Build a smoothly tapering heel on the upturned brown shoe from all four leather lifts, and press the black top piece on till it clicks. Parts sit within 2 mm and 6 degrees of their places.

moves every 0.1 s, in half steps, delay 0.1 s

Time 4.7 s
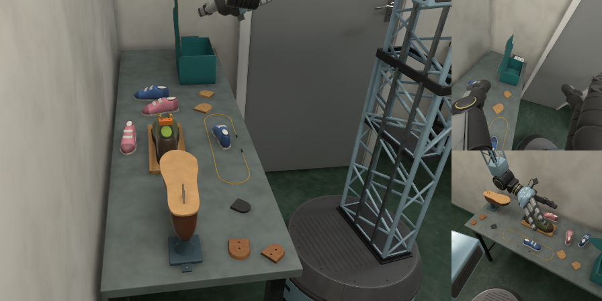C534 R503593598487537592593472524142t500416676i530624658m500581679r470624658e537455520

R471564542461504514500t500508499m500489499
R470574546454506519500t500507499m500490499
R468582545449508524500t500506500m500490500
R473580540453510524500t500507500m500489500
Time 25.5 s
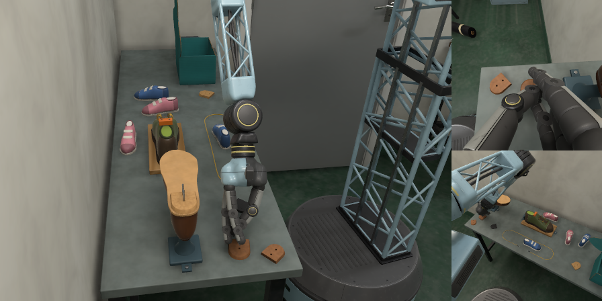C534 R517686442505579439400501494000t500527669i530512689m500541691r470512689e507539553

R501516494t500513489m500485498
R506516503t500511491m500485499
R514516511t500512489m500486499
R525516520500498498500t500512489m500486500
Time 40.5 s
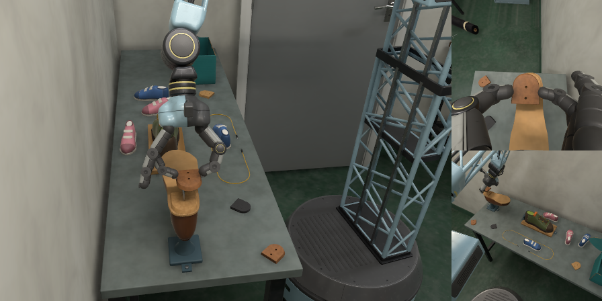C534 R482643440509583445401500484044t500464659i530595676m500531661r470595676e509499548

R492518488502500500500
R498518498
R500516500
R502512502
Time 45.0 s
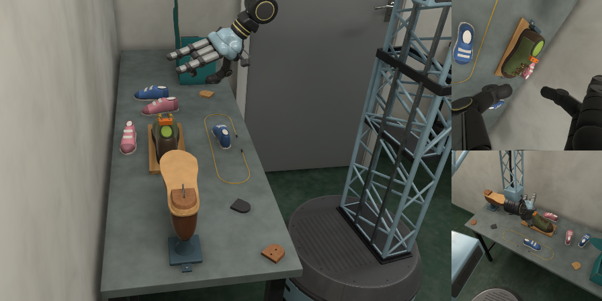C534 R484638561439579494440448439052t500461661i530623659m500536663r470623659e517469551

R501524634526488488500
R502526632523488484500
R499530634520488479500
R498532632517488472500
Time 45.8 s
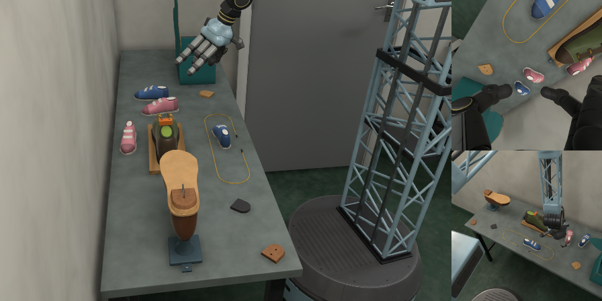C534 R485652616464593506446484418052t500461661i530623659m500536663r470622659e513475578

R498530569501492482500
R501528555499494484500
R501528551498494486500
R499528551498496486500
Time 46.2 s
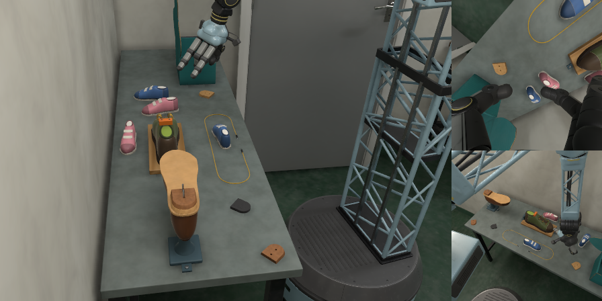C534 R485659631477597506449493414052t500461661i530623659m500536663r470622659e514479601

R500530547498496487500
R498532544498496489500
R499534540498494489500
R499534540498494489500
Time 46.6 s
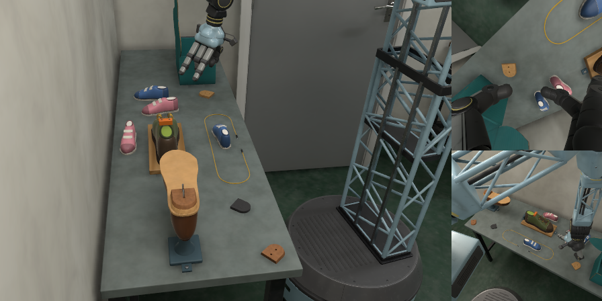C534 R485665641485599504452497413052t500461661i530623659m500536663r470622659e521484625

R499536542498496489500e544550597
R499562551496494487500e534582583
R499588555494492485500e523606565
R501588543496494487500e508602536
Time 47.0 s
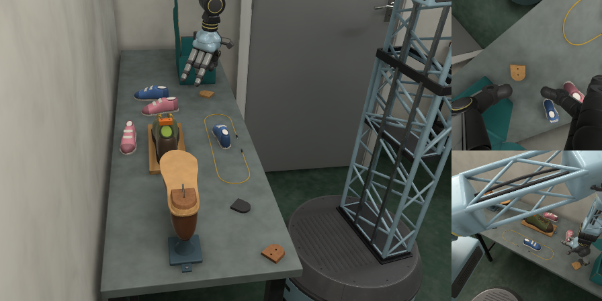C534 R485676651495600502456500410052t500461661i530623659m500536663r470622659e530496646

R500568524497496493500e502574514
R499540506e499542504
R500522502
R500512502502500500500
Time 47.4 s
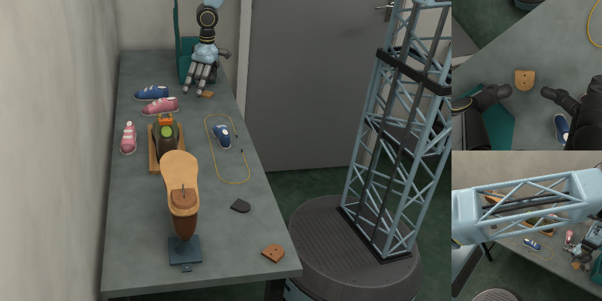C534 R485689655500600500458500409052t500461661i530623659m500536663r470622659e532513652

R500510502
R500506500
R500506498
hold
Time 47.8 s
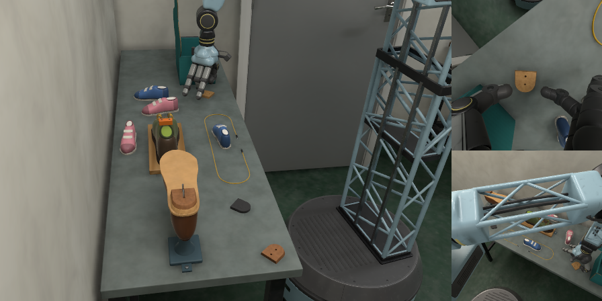C534 R485691656500600500458500409052t500461661i530623659m500536663r470622659e531516651

hold
R500500500
hold
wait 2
R502514500
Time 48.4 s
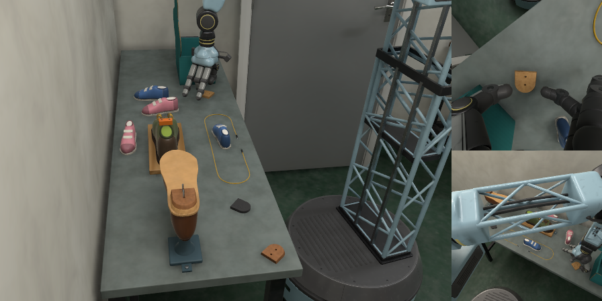C534 R485691656500600501458500409052t500461661i530623659m500536663r470622659e531516651

R502530502498500498500
R502542502
R501540504
R502534500
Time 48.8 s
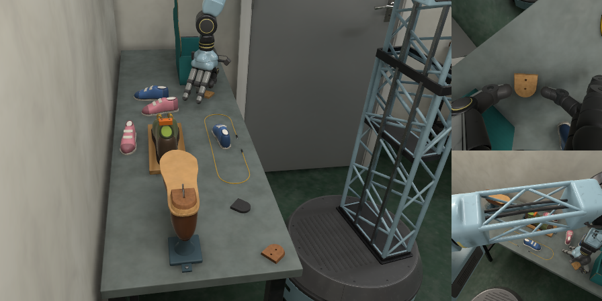C534 R485697656501600500458500409052t500461661i530623659m500536663r470622659e532522652

R502522500
R500512500
Rt500504498i500502498m500496498r500502498
Rt500505498m500494498
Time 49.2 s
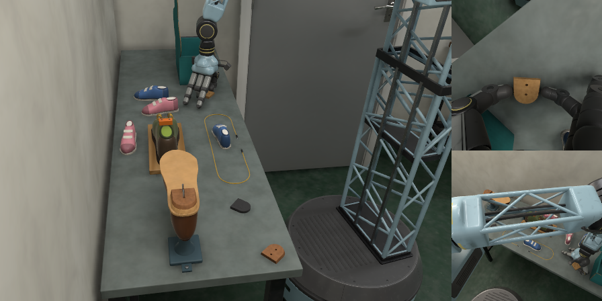C534 R486701656501600500458500409052t500461660i530623659m500537662r470622659e532526652

hold
Rm500495500r500503497
Rt500503500m500495500
Rt500499501i500502498m500497499r500503497
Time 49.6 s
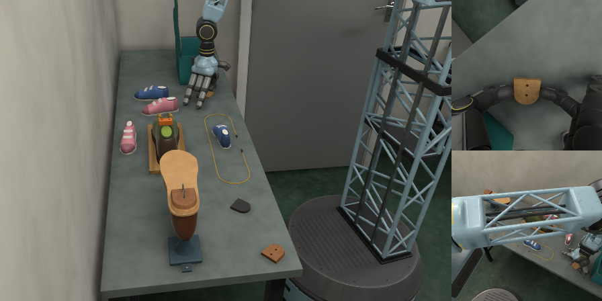C534 R485701656501600500458500409045t500465658i530622659m500533660r470621660e532527652

Rt500502501i500499501m500494498r500499500
Rt500504500i500494505m500490497r500495504
Ri500492507m500491497r500493506
Rt500507498i500491507m500489497r500492506
R502504500i500491507r500491506
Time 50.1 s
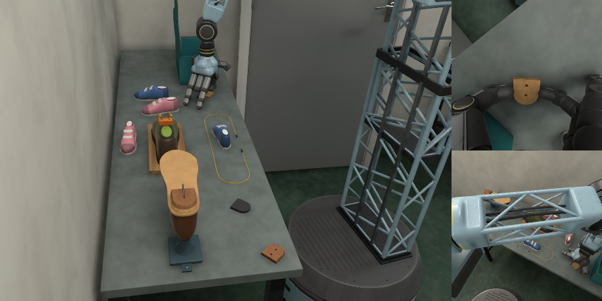C534 R485701656500600500458500409043t500465658i530619662m500531659r470618663e532527652

R502500500i500492506r500491506
R504496503
R504488503i500493505r500492505
R502476502r500492505
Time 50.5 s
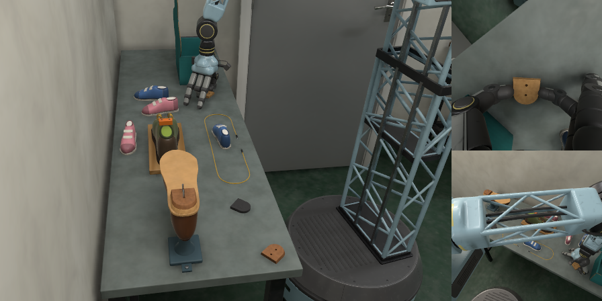C534 R485701656500600498458499409043t500465658i530613667m500531660r470613666e533526653

R498460500r500492505
R500456500r500492505
R500464500m500490497r500492505
R502480500
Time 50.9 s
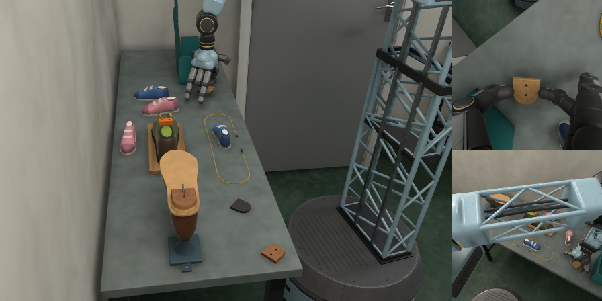C534 R485694656500600500458500409043t500465658i530608670m500531660r470604672e532519652

hold
hold
hold
hold
R505486497
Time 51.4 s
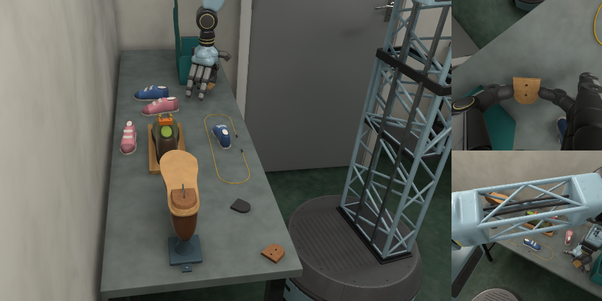C534 R486691656501600500458500409043t500465658i530608670m500531660r470598675e532516652

R510468490502496502500
R519440475505492507500
R523422459506488511500
R521426451506488511500
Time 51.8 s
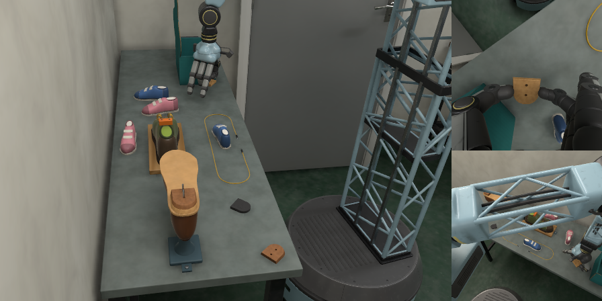C534 R488685654498600501460501408043t500465659i530608670m500531660r470598675e530508649

R517444450507488509500
R513456449507488509500
R511458449507488509500
R511460447506488511500e460460378
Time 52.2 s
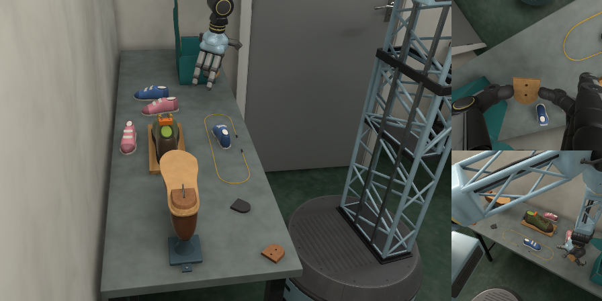C534 R491672644489599505469502405043t500465659i530608670m500531660r470598675e521490630

R509464445508486514500e466470380
R508466442508486514500e473476388
R506466440508484512500e481476397
R507464422509480516500e486478394
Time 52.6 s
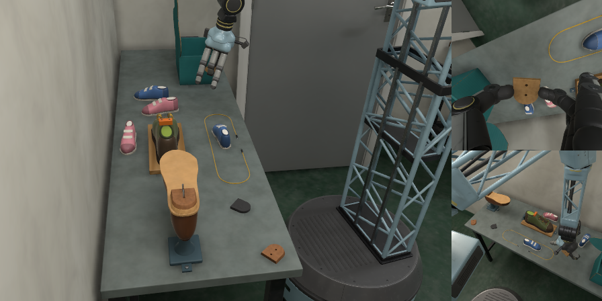C534 R493664632479598508478504403043t500465658i530608670m500531660r470598675e514483605

R507460400512474522500e490476393
R506456381514468527500e496476406
R505458373514464527500e499484413
R504464371512460524500e498496394
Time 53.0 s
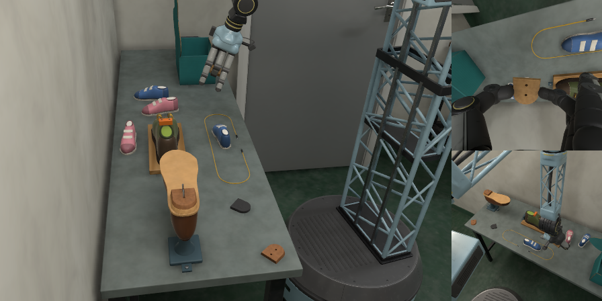C534 R493655612464593510495509401043t500465659i530608670m500531660r470598675e512478585

R502468368510458524500e499506376
R499472362510458522500e505510373
R499474364511458520500e513510378
R497478366509458516500e520504384
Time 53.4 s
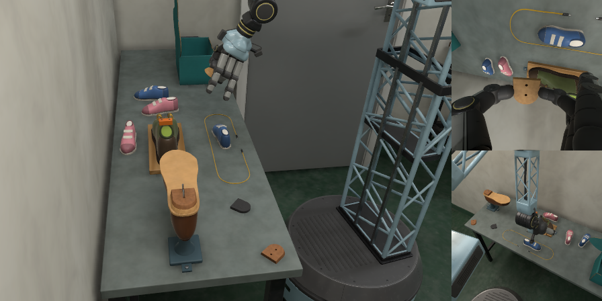C534 R493648584446584505521519404043t500465659i530608670m500531660r470598675e513477561

R495480363508456512500e527500389
R493482363509456508500e534490396
R493482365509458506500e539484405
R491484364510458502500e546476410
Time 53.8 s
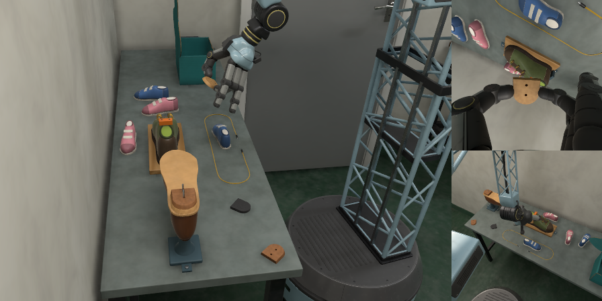C534 R492643555440579492548529417043t500465658i530608670m500531660r470598675e518476537

R491486364513458498500e551470415
R491488364513458494500e556464424
R489488362516458491500e556460436
R489490364516458487500
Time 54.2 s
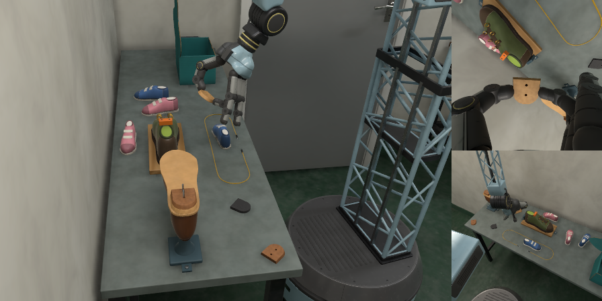C534 R490640526444581481571535438043t500465659i530608670m500531660r470598675e529470519

R487490362517460483500
R485494362519462481500
R485494362520464479500
R487496364520464477500
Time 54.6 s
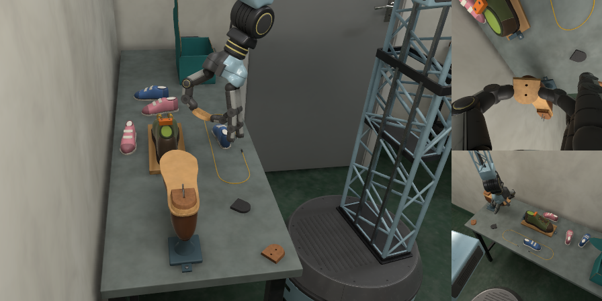C534 R488639497460589479589532467043t500465659i530608670m500531660r470598675e539464508

R484498367520466477500
R482500369520470477500
R484504367520472477500e462556508
R486506370518474477500e467572492
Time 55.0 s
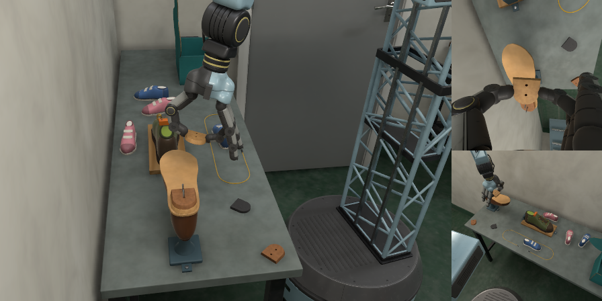C534 R485638468479597486598520494043t500465659i530608670m500531660r470598675e537466509

R489512376516478480500e473586479
R489514388513482484500e483592467
R490516407510486490500e496582463
R492514426505490493500t500508496m500491497r500500499
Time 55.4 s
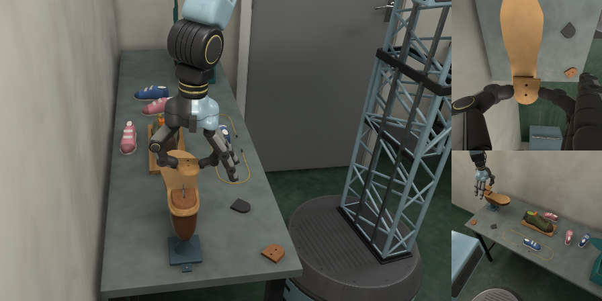C534 R483640443495600496599505512043t500465659i530608670m500531660r470598675e531483505

R496512453503494496500
R496510477
R498508489500498500500m500490497r500497501
R501508492
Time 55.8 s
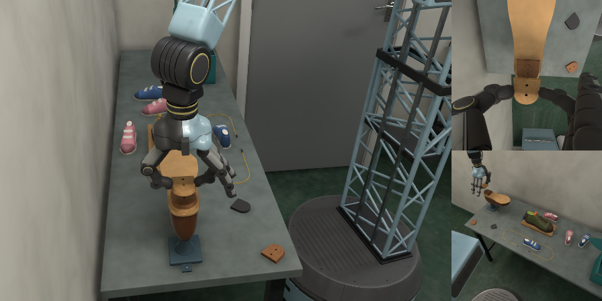C534 R481643432499600500598501517043t500465658i530608670m500532660r470598675e532495500

R499506492
R499506494
hold
hold
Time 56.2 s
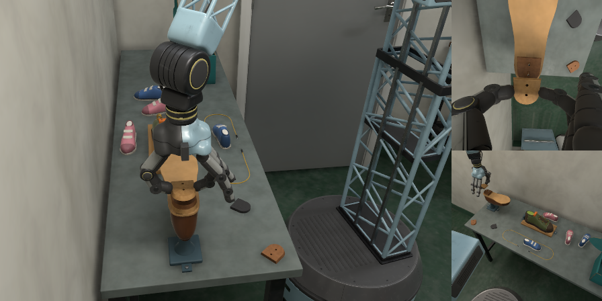C534 R481645430499600500598501518043t500465658i530608670m500532660r470595676e532497499

hold
Rt500509496i500501499m500487496r500501499
Rt500514494i500502498m500478491r500504498
Rt500519491i500502499m500471486r500503499
Ri500498501r500501500
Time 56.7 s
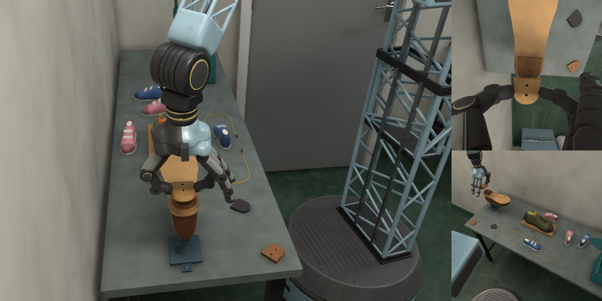C534 R481645430499600500598501518043t500465658i530608670m500531660r470597675e532497499

Rt500520490i500494503m500470486r500498501
Ri500496503r500497501
R502500502i500495503
R500500514502500498500
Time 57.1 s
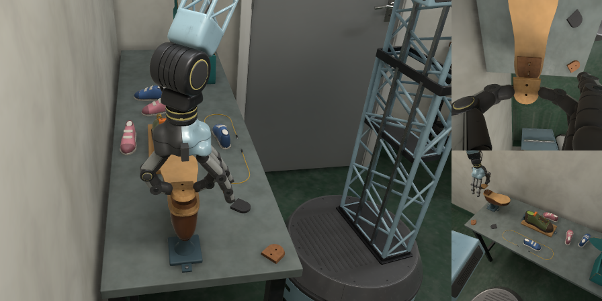C534 R481645430499600500598501518042t500465658i530606672m500531661r470596676e532497499

R497500530i500502499
R496504538503500496500
R495508540
R498514524
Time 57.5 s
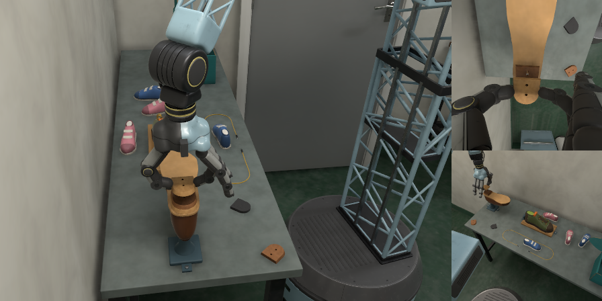C534 R481646436501600501598499518042t500465658i530604673m500531661r470595676e530496501

R501518508
R502518500
R500516500
R500510502
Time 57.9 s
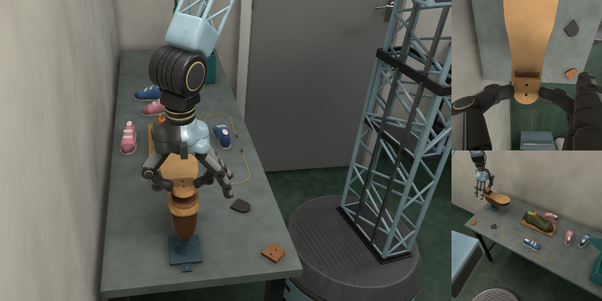C534 R481649438501600502598498518042t500465658i530606672m500531661r470595676e529498502

hold
hold
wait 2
R500508500
R500516500
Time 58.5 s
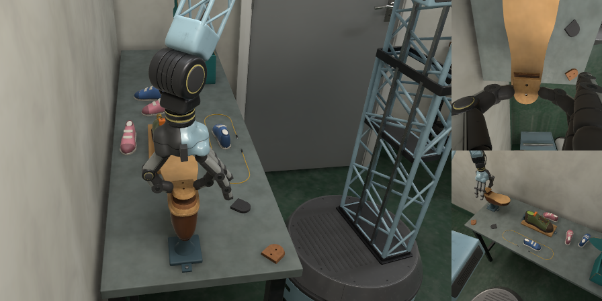C534 R481650438501600502598498518042t500465658i530606672m500531661r470595676e529499502

R502518502
R502514502t500516493m500477490
R502510502t500506498i500501500m500491497
R500506500t500500501m500500501
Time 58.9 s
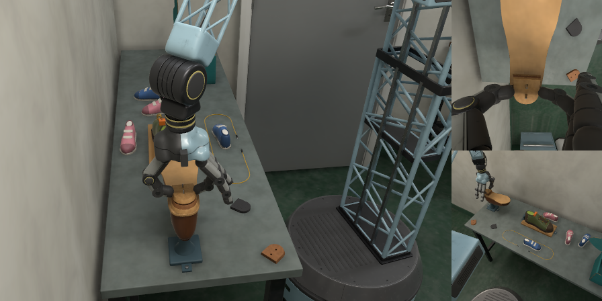C534 R481653438501600502598498518042t500465658i530606672m500531661r470595676e529501502

R500504500t500499501m500501500
Rt500499503i500500501m500501500
Rt500499503i500498502m500501499
Rt500496507i500498501m500503500
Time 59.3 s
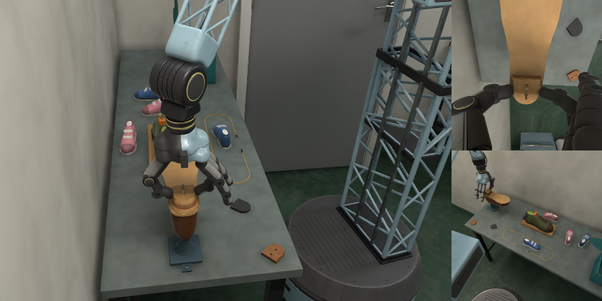C534 R481654438501600502598499518045t500464660i530607671m500533661r470595676e529502502

Rt500493508i500506496m500508506r500510495
Rt500493506i500512492m500508508r500516491
Rt500498502i500512491m500504505r500517491
R500496500t500502497i500514488m500496496r500522485
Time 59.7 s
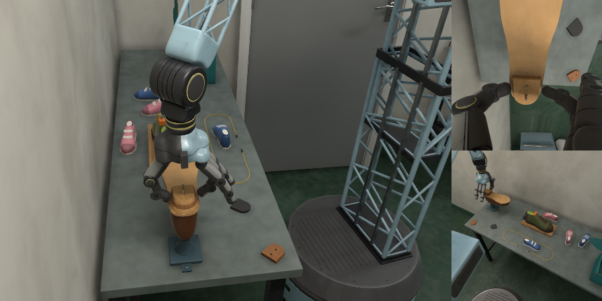C534 R481654438501600502598498518060t500457668i530613667m500541667r470606670e529502502

R500486500t500505492m500496497
R502474500t500508491i500510492m500494500r500509493
R506458501497510504500t500502495i500508493m500499499r500504496
R512446500493524507500t500502500m500495498r500501499
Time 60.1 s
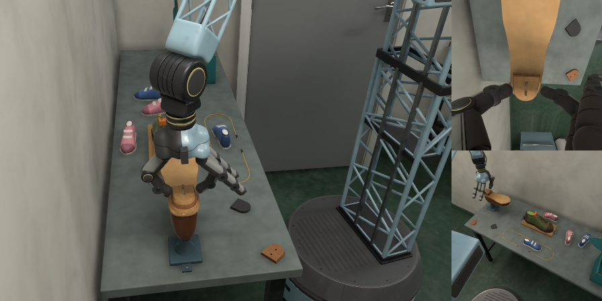C534 R481651438501600501598499517049t500463661i530620662m500536665r470623658e529500502

R531438497484542513500t500506500i500500499m500487494r500495504
R550442494477554516500t500512498i500496503m500479491r500492506
R564454495471562515500t500512496i500493506m500482490
R566468493470566511500t500495499i500509492m500511502r500505496
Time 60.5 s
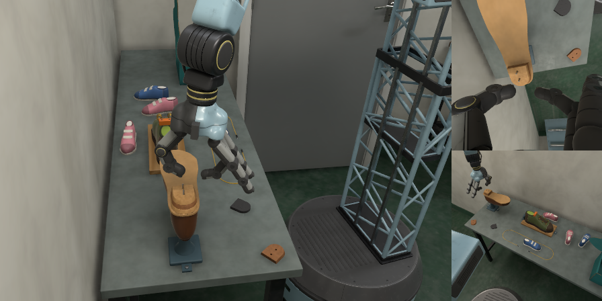C534 R488639436490599489598509484027t500470659i530616665m500520658r470618662e536481500

R564480495468568507500i500511490r500507494
R560488494467566502500i500509492r500507494
R560496496466566496500
R557500498465566492500
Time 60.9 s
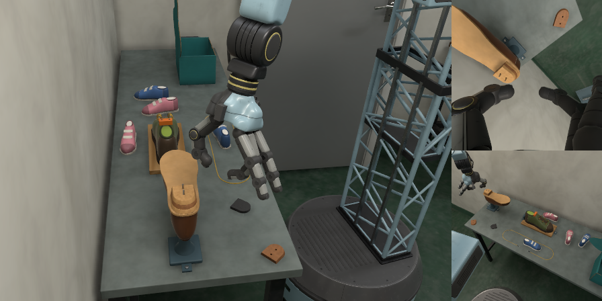C534 R502635435477594474578502438046t500464659i530624657m500534661r470624657e551467492

R553504497466564488500e504494501
R554510495468564486500e486502512
R551516497469564482500e468512521
R551518497467562478500e456520529
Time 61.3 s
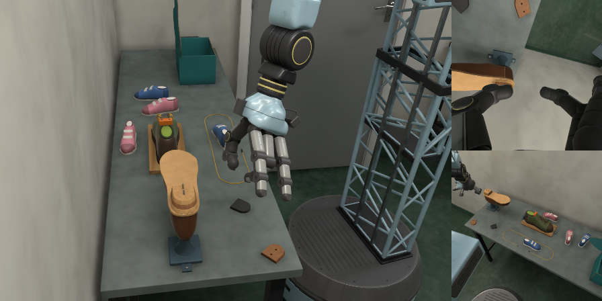C534 R513636433470588465539478411049t500463659i530624657m500535662r470625657e553465491

R549520498468562474500e447528536
R547524498470562473500e440538541
R545528500470560473500e434548543
R541532499471560471500
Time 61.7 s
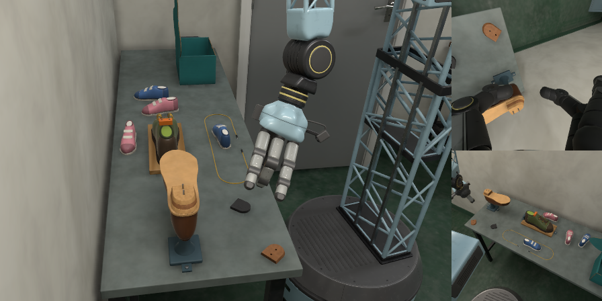C534 R523641433468585459490454412049t500463659i530624657m500535662r470625656e544471497

R538536500471560469500
R534540502473562469500
R532542503473562467500
R530546503473560467500e435596560
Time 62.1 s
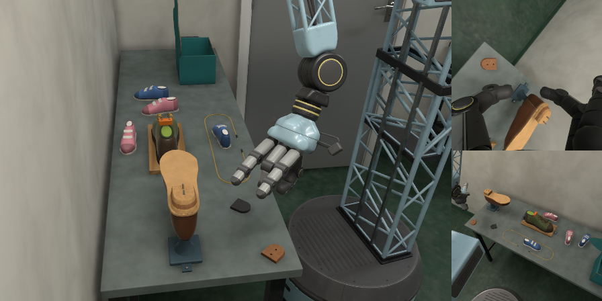C534 R531648433467584457443446438049t500463659i530624657m500535662r470625656e530484506

R526548504475560469500e439608563
R521552506475562469500
R517556507475562469500
R514560511473562469500
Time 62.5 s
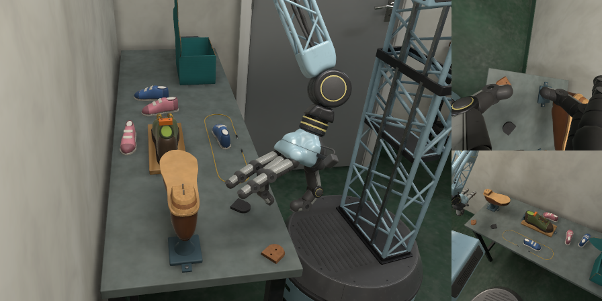C534 R536659434467584457412456482049t500463659i530624657m500535662r470625656e518505518

R508562512473564471500e478608547
R504568513472564473500e495582515
R502574513472560473500e507572497
R500580514472558475500e505574505
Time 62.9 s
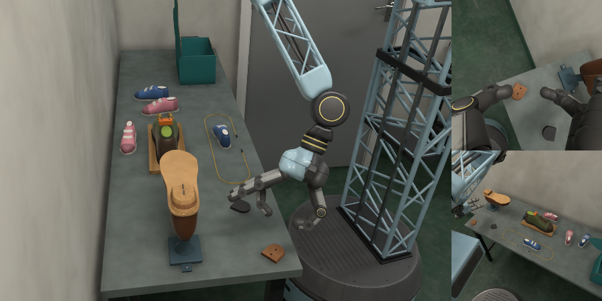C534 R537673436465583457408477532049t500463659i530624657m500535662r470625656e513527527

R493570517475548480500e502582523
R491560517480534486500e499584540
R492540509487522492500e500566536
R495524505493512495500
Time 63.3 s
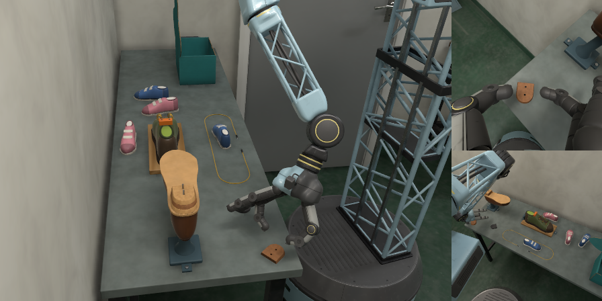C534 R536687439462581455421497561049t500463659i530624657m500535662r470625656e514544531

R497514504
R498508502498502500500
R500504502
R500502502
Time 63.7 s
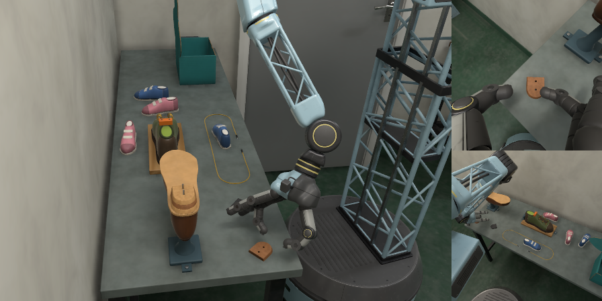C534 R535690440461580454423500564049t500463659i530624657m500535662r470625656e514550535

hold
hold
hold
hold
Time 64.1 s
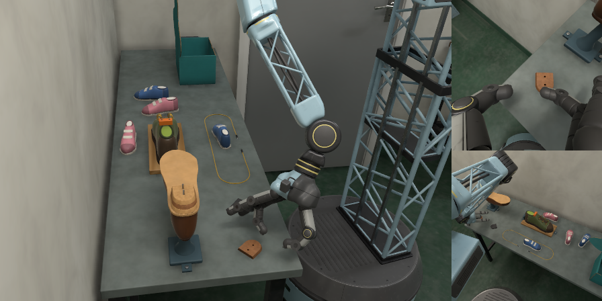C534 R535690440461580454423500564049t500463659i530624657m500535662r470625656e514550535

R494492501500500498500
R483488503503500496500
R460488507510500490500
R444494509517498485500
R446500507521498485500
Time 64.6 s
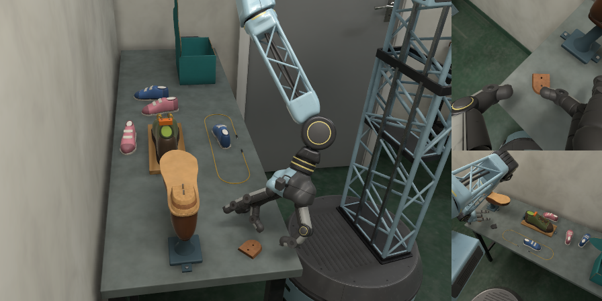C534 R531689441464583457424500564049t500463659i530624657m500535662r470625656e513545535

R462506506519498485500
R480506501514500490500
R487506502507500495500
R498506502505500497500
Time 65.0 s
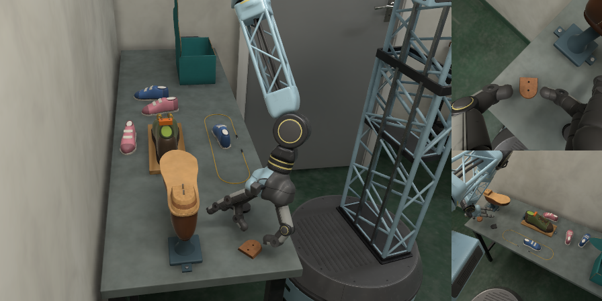C534 R523689442473590467423500564049t500463659i530624657m500535662r470625656e514534528

hold
hold
hold
R498512502
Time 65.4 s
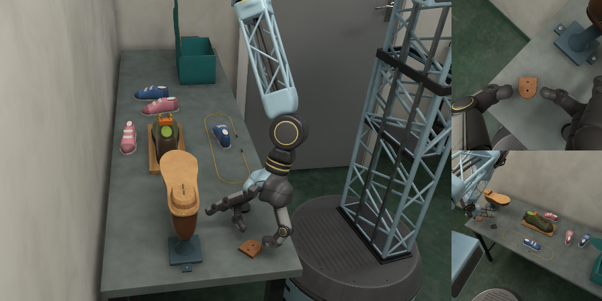C534 R522690442474591468423500564049t500463659i530624657m500535662r470625656e514533526

R496524501500498500500
R494538501
R494542501500498500500
R498536502
